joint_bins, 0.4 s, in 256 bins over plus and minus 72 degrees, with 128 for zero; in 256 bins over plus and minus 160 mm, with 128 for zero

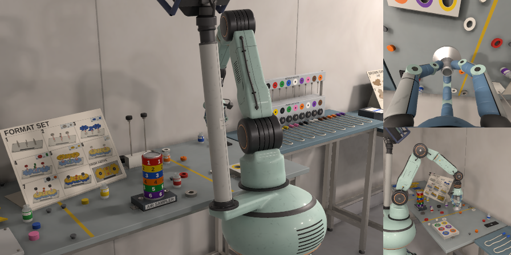R joints 21 12 110 4 50 -90, 403 -153 1008, 1 0 -100, 40 92 0, 18, tips 0 -17 146, 15 8 146, -14 9 146. Torso joints 269. Base. Camera -1051 988 1539, 79 -55 -27, -58 -81 -2

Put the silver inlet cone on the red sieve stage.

109 111 144 125 129 152 5 128 128 128 128 128 128 127 127 128 128 128 128 128
